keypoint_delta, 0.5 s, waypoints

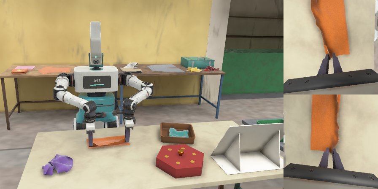R -289 772 1421, -4 98 17, 21 18 -96, 15. L -68 772 1488, -4 98 17, -21 -18 96, 15. Base. Camera 1606, 1 30 95, 100 -4 0

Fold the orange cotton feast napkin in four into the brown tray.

R501491498503506481506500471 L501491497503506482505500472 B500500500
